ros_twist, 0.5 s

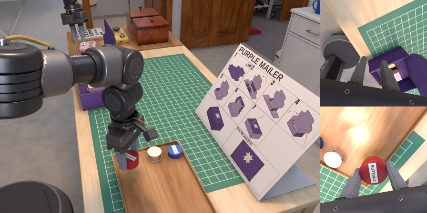R 445 -522 80, 0 -1 -100, -83 -56 0, 50. L 535 194 162, 0 -22 -98, 65 -74 17, 29. Base. Camera 259 -1010 624, 41 70 -58, 86 -51 0

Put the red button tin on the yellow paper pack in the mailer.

right_twist: {linear: {x: 0.032, y: 0.282, z: 0.024}, angular: {x: 0.00, y: 0.00, z: -0.70}}
right_gripper: {position: 0.040}
left_twist: {linear: {x: 0.000, y: 0.000, z: 0.000}, angular: {x: 0.00, y: 0.00, z: 0.00}}
left_gripper: {position: 0.029}
cmd_vel: {linear: {x: 0.000, y: 0.000}, angular: {z: 0.000}}
